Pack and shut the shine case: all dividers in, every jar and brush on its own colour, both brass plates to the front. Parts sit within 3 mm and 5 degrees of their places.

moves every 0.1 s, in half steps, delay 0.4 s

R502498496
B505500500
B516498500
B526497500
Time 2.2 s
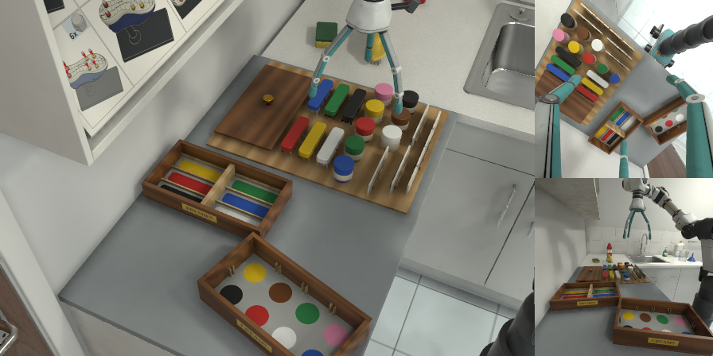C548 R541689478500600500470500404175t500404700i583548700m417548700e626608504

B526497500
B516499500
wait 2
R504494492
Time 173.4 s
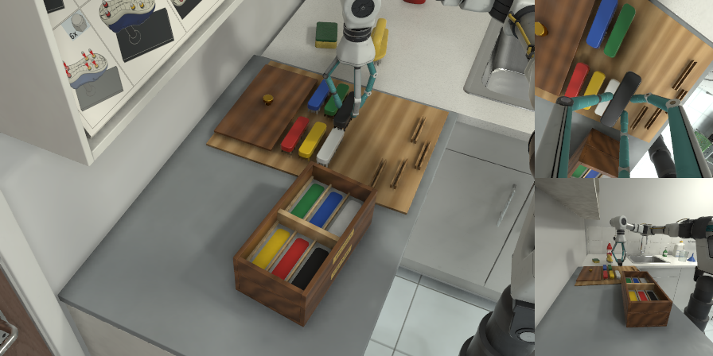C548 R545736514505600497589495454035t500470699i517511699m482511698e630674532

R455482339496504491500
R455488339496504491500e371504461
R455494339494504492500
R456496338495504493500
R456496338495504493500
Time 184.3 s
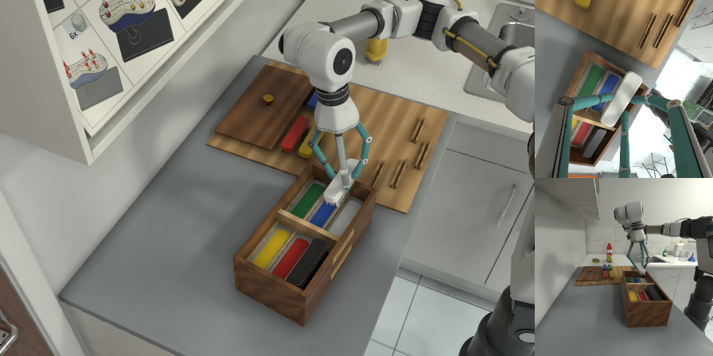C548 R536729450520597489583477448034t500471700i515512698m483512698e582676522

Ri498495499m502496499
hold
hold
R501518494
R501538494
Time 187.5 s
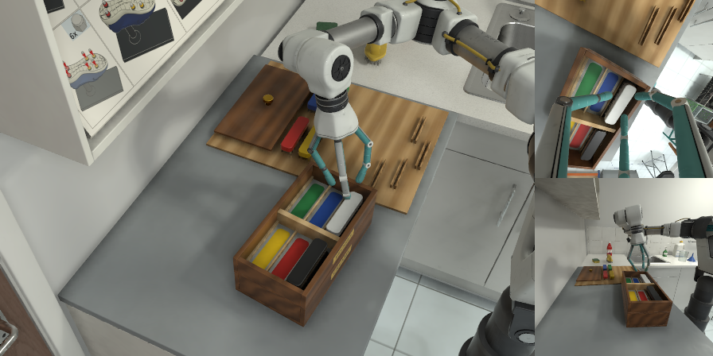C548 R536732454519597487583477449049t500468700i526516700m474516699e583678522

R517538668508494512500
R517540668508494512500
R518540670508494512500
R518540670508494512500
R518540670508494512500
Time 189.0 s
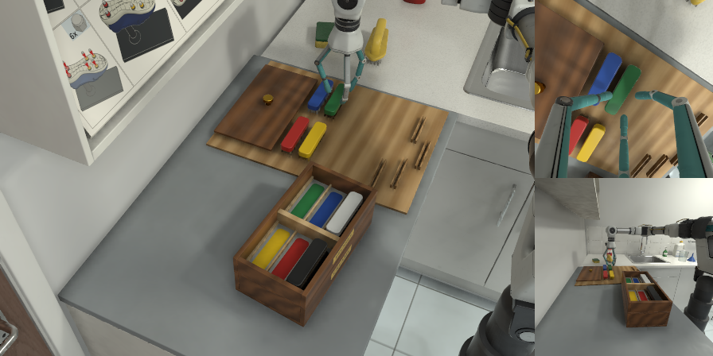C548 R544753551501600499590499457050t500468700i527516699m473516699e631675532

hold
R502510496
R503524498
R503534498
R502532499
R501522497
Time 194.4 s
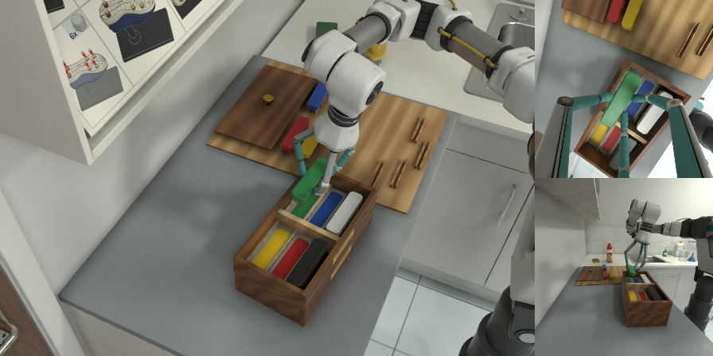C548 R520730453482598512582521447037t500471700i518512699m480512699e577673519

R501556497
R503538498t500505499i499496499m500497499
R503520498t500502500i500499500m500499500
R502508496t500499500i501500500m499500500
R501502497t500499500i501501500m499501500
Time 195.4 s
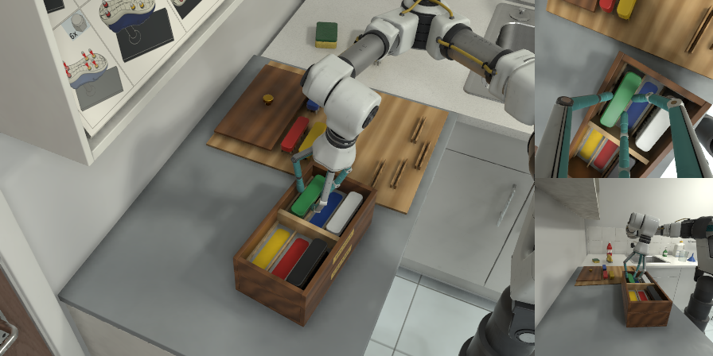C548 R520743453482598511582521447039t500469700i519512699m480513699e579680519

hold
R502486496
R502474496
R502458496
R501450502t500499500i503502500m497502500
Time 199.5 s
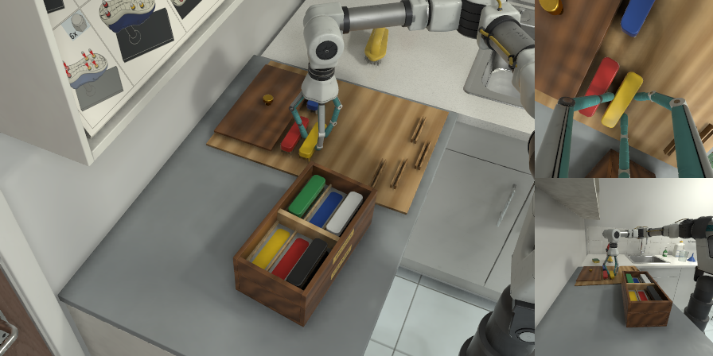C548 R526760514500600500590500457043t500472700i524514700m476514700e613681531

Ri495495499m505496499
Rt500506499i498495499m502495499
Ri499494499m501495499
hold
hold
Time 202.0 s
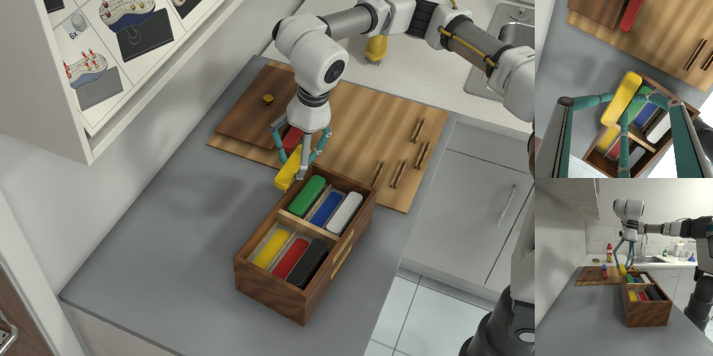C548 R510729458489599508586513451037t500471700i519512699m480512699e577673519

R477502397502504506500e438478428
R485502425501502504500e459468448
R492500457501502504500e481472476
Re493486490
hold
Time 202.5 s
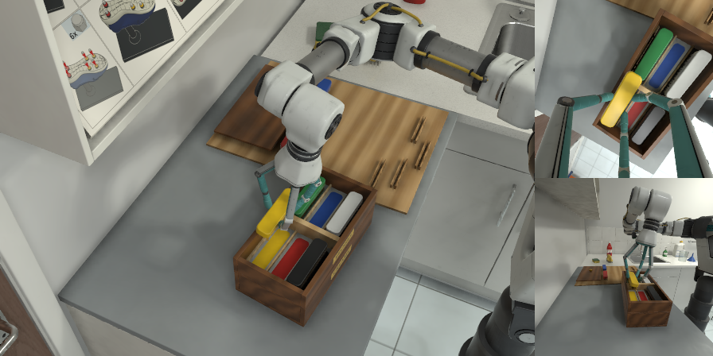C548 R502730428484598511583520448037t500471700i519512699m480512699e554673500

hold
hold
hold
R501518497
R501538497
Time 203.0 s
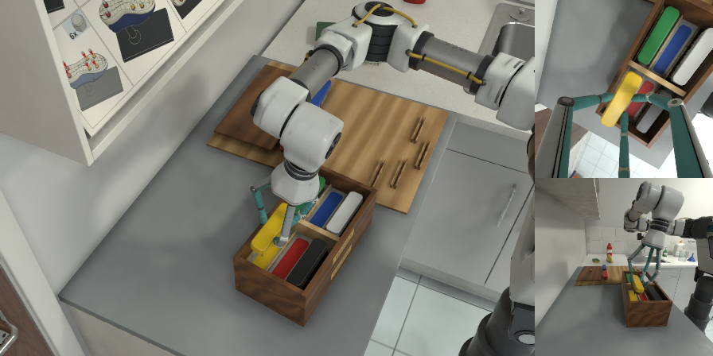C548 R500730421482598512582522447037t500471700i519512699m480512699e548668493

R501558497500502500500
R501564497
R502556496
R502540496t500506498i499497499m499497499
R502522496t500502500i500499500m500499500
Rt500499500i501500500m499500500
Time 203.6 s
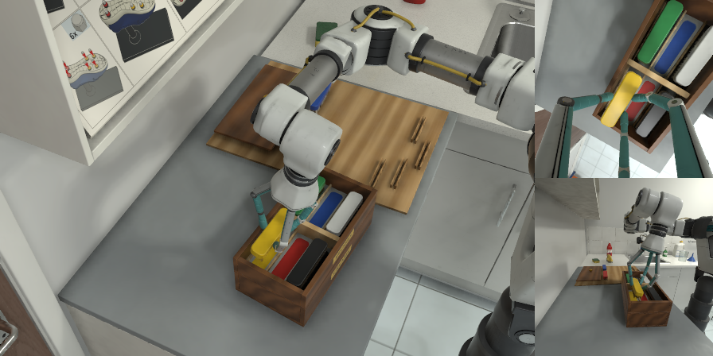C548 R500735421482598512582522447037t500471700i519512699m480512699e549671493

Ri502500500m499501500
Rt500498500i502501500m498501500
Rt500498500i503501500m497501500
Rt500498500m498501500
hold
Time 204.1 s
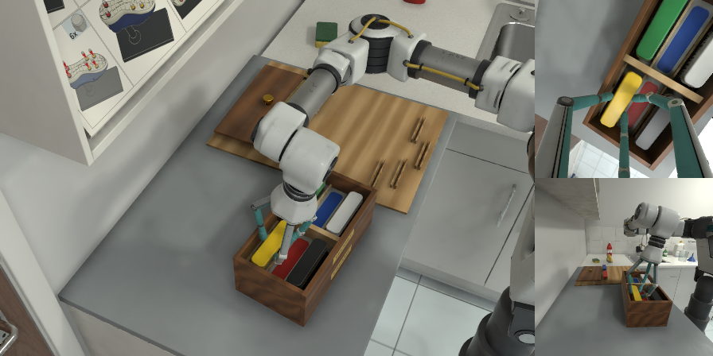C548 R500743421482598512582522446038t500470700i519512699m480513699e549675493

hold
hold
R501486497
R501474497
R501458497
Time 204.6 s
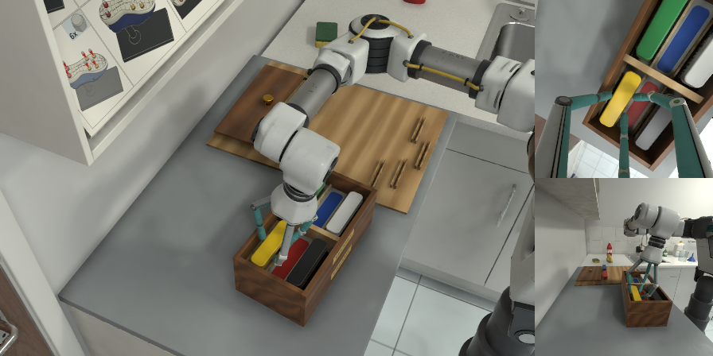C548 R500744421482598512582522446045t500467700i523514699m477514699e549675493

R503450501i503502500m497502500
R508446522500498500500t500501499i504502500m496502500
R515448553499498498500
R523464593499496496500t500501500
R530484628498496494500
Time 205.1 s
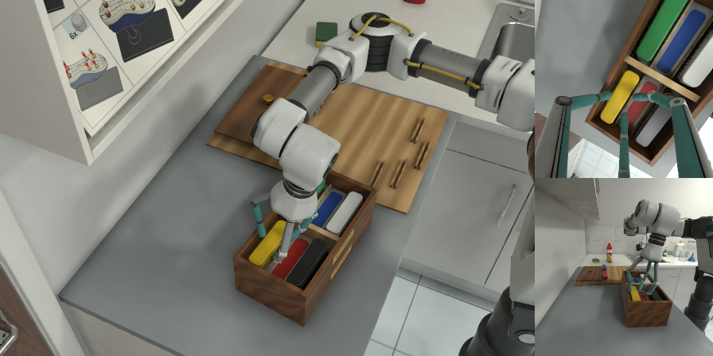C548 R500740421482598512582522446045t500467700i523514699m477514699e549674493

R536500648498496494500
R538508656497496492500e621506601
R540508657497494492500
R538508656497494492500
R538508656498494494500
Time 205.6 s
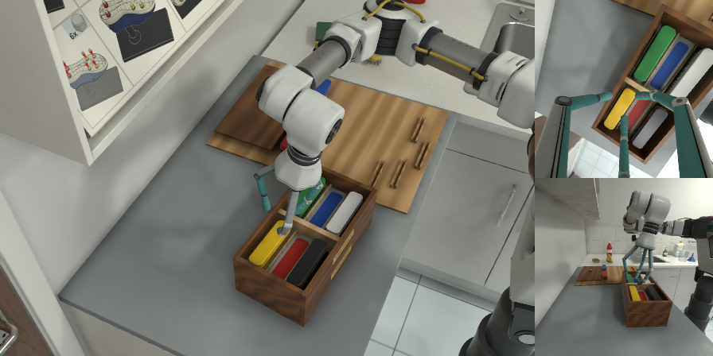C548 R503732434483598511583520448050t500468699i527516699m473516699e557670504

R538510656498494494500
R538516656498494494500
R538520656498496494500e618504540
R538528654498496494500e609502531
R538530654498496494500
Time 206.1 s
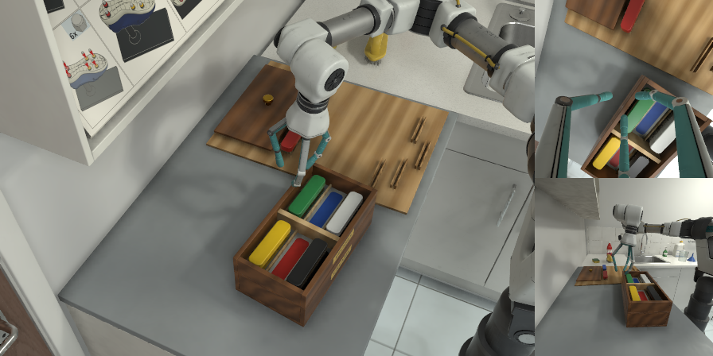C548 R511734467488599507586514451050t500468700i527516699m473516699e583672522

R538534654498494494500
R538536656498494494500
R538534656498494494500
R536534655498496494500
R538534654498496494500
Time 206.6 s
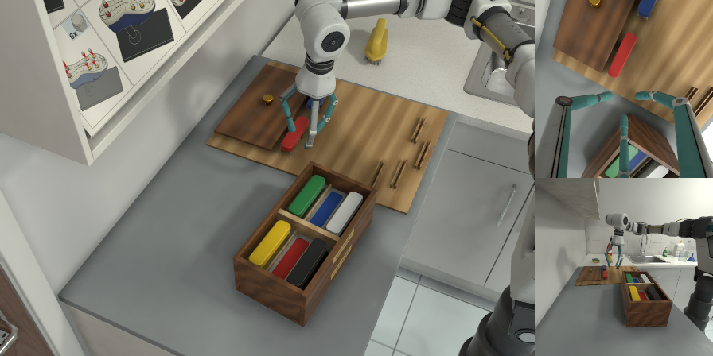C548 R518739499492600505588510454050t500468700i527516699m473516699e606673530

R537534652498496494500
R535532641499494496500
R532526627499496496500
R525520597501496497500
R518514568
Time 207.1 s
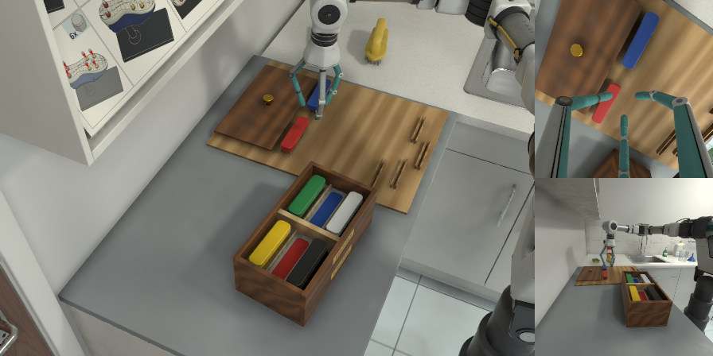C548 R526747531497600502590504457050t500468700i527516699m473516699e618675532

R511506536
hold
R504498502500500500500
hold
hold
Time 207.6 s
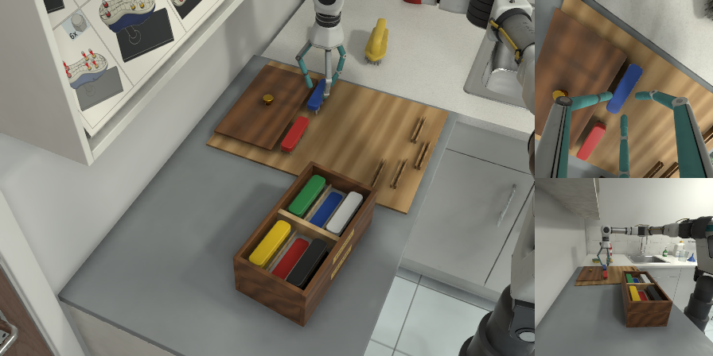C548 R532753556500600500592500460050t500468700i527516699m473516699e619676532

hold
R502510496
R503522498
R503530498
R502530499
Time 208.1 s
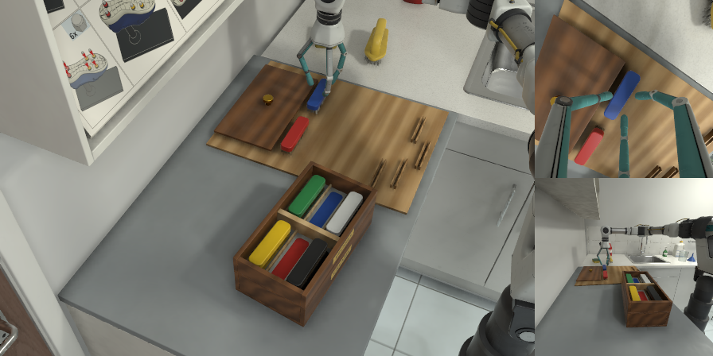C548 R533754558500600500592500460050t500468700i527516699m473516699e619676532

R501520497
hold
hold
Rt500503500i499499501m501498501
Rt500505500i497498501m503497501
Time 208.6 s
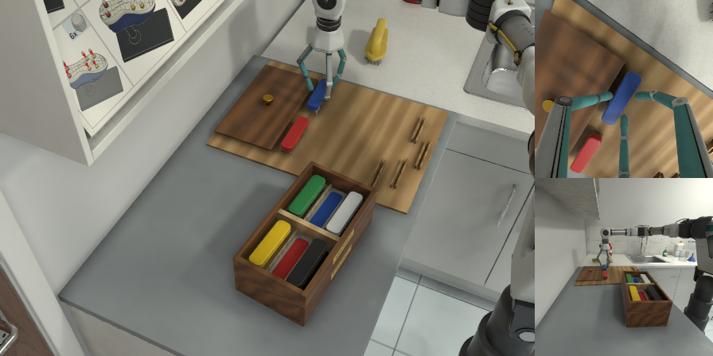C548 R533759558500600500592500460050t500468700i527516699m473516699e619678532

Rt500505500i496498500m504497500
Rt500501500i495497500m505497500
Ri495497500m501500500
Ri496497500
Ri495496500
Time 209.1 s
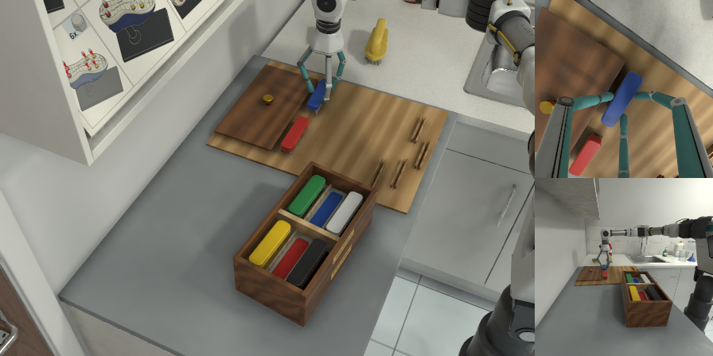C548 R533760558500600500592500460045t500471700i525515700m475514700e619678532

Ri495496499
Rt500504499i497497499m504497499
Rt500508498i494495497m509494497
Ri495495498
Rm504496499
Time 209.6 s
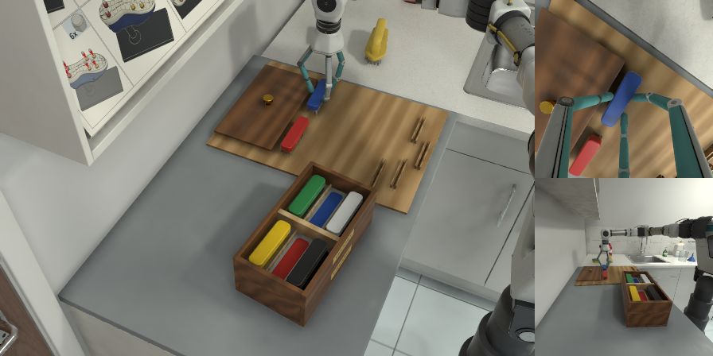C548 R533760558500600500592500460041t500470700i520513700m476514700e619678532

Ri497494499m501496500
Rm500496500
hold
Ri498493498
hold
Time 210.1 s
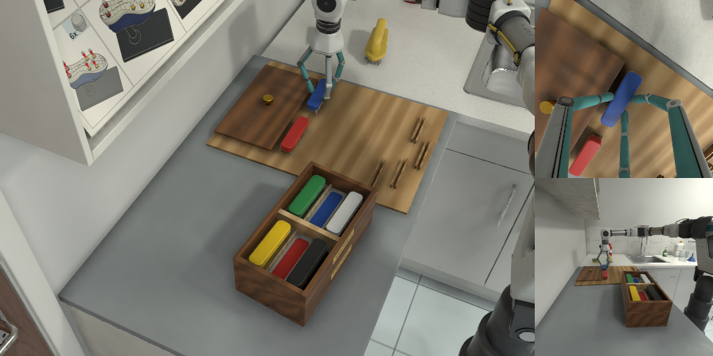C548 R533760558500600500592500460035t500471699i517512699m482512699e619678532

R502490496e496492501
R502476496
R502462496i499493499m500495499
R502448496
R500436483
R499426457
R498424416502502499500
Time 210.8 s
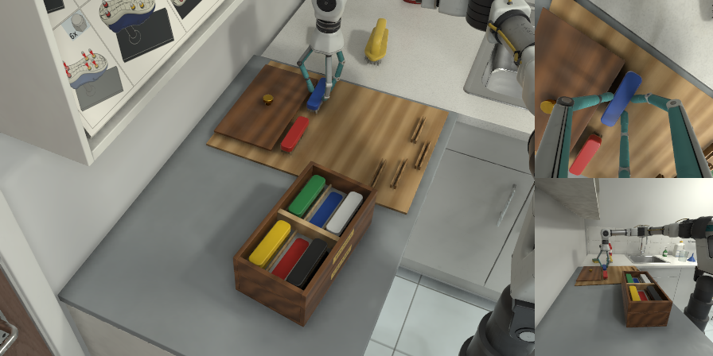C548 R533759558500600500592500460035t500471699i517512699m481512699e619677532

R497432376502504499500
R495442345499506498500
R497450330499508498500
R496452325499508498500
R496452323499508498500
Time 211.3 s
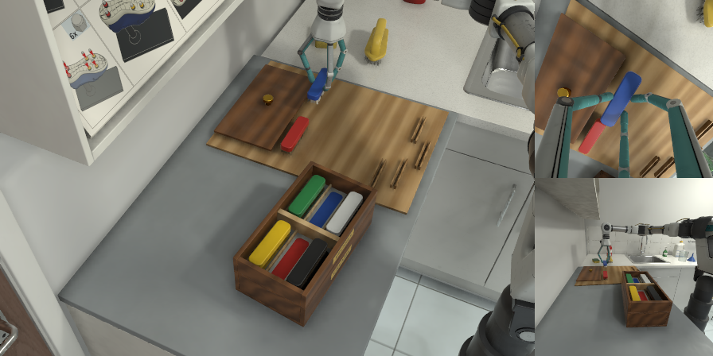C548 R532747553499600500591501460035t500471699i517511699m481512699e620674532

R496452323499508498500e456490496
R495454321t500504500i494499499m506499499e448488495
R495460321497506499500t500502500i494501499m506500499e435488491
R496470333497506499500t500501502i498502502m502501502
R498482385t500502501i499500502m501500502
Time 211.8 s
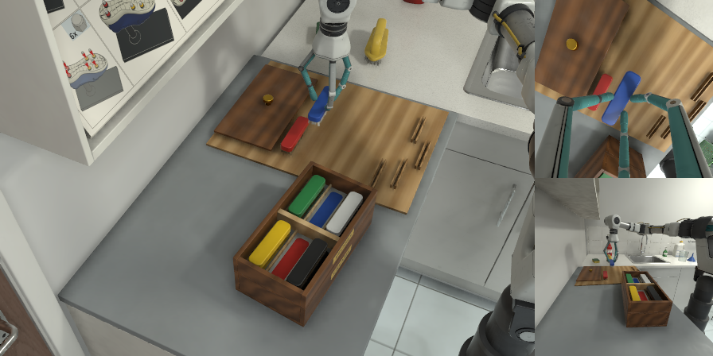C548 R531736520500600501589501455030t500476698i517507698m481509698e619672532

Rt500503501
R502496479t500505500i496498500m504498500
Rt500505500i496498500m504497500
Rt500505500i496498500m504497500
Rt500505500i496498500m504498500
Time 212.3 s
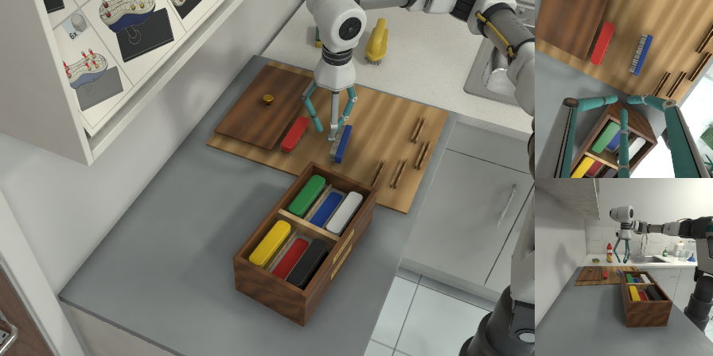C548 R530729486500600501587500451022t500480700i513507699m485509699e605670530

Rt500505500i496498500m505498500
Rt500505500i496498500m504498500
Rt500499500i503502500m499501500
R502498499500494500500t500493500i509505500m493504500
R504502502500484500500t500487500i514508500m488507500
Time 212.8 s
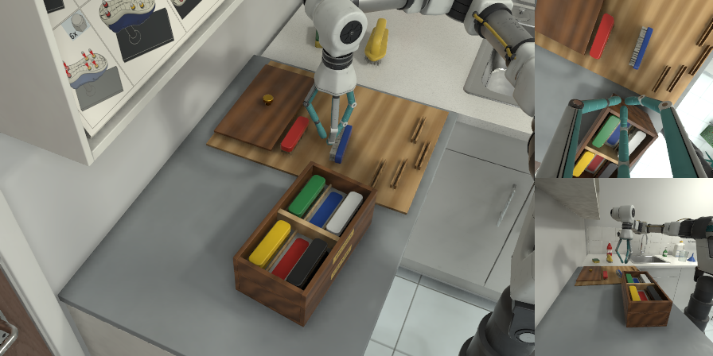C548 R530729484500600500587500451008t500488700i507504699m491505699e604670530

R506506508500468500500t500485500i515509500m485508500
R506510513501452502500t500484500i515508500m485508500
R507514517501436502500
R509516520501426502500i505503500m495503500
R510518522500422500500
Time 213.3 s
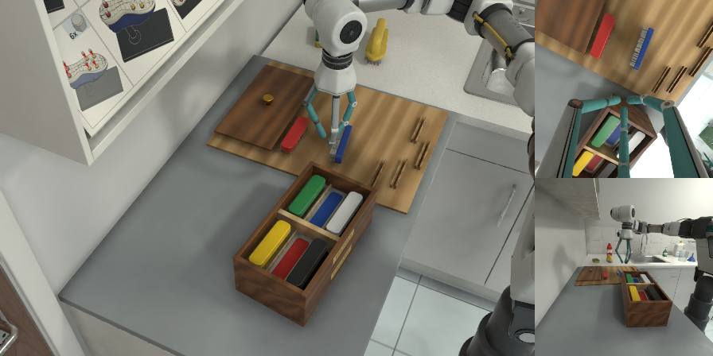C548 R530729484500600500589500454019t500484700i513508700m487508700e604670530

R511518524500420500500
R510518522500418500500
R509518523501418502500
R509518523501418502500
R509518523502418499500e525498505
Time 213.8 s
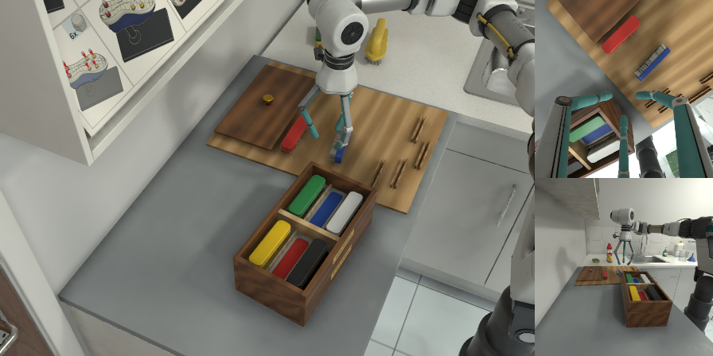C548 R531732488500600500600500495052t500468700i528516700m472516700e608672531

R511518524502418499500
R511518524500418500500
R511518524500418500500
R511518524500418500500
R509518523500418500500
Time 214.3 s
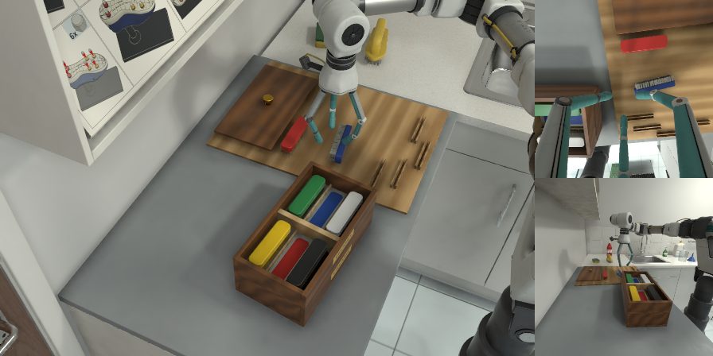C548 R533737493500600500586500551052t500468700i528516700m472516700e612673531

R509518523501418502500
R509518523501418502500
R511518524500418500500
R511518524500418500500
R509518523500418500500
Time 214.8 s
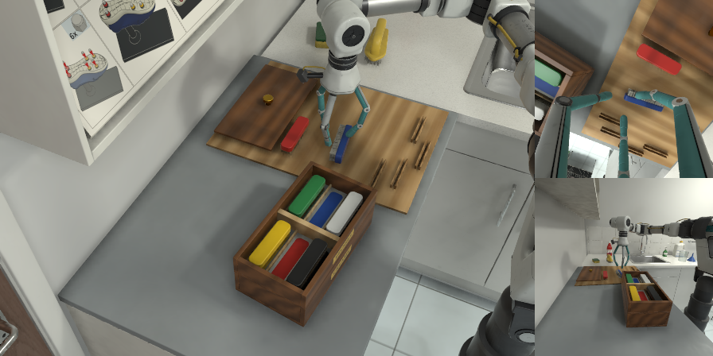C548 R535741499500600500544500590052t500468700i528516700m472516700e617674532

R509518523500418500500
R509518523500418500500
R509518523500418500500
R510518522501418502500
R510518522501418502500e520494501
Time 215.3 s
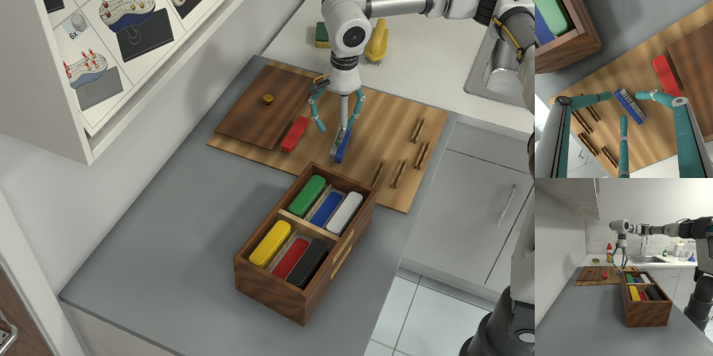C548 R537745504500600500487500599052t500468700i528516700m472516700e621675532

R511518524501418502500
R509516523500424500500
R509516520500430500500
R506512515500442500500
R505508511502456499500
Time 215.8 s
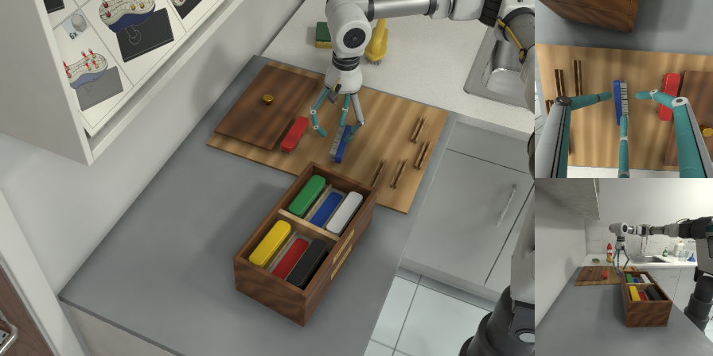C548 R538750509500600500434500575052t500468700i528516700m472516700e624675532

R503504505502472499500
hold
hold
hold
hold
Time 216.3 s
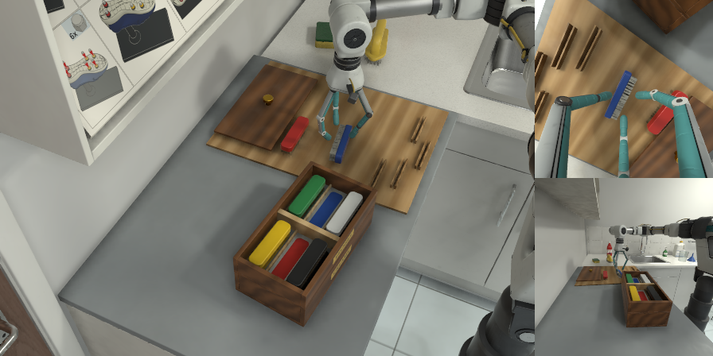C548 R540753514500600499407500537052t500468700i528516700m472516700e626675532

R502512496
R502528496
R502538496
R501536497
R501524497
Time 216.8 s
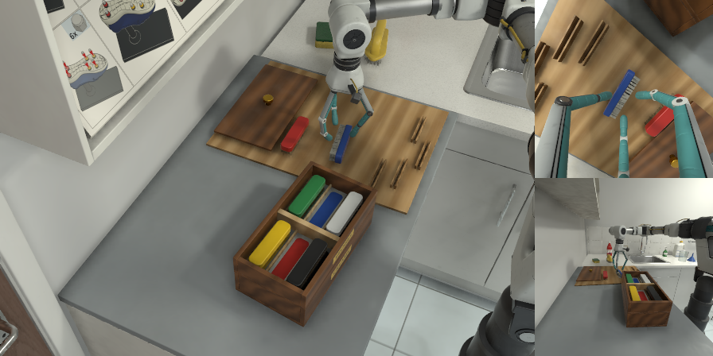C548 R540754514501600500405501531052t500468700i528516700m472516700e626675532

hold
hold
Rt500503500i497498500m503499500
R503498498t500505500i495497500m505497500
Rt500505500
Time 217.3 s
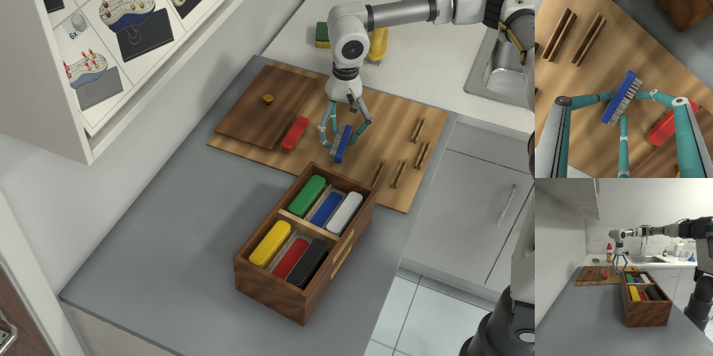C548 R540760514501600500405501532052t500468700i528516700m472516700e626677532

Rt500505500i495497500m505497500
Rt500500499i495497500m500499500
R501498497
Ri499498500
Rt500507499i496497498m507496498
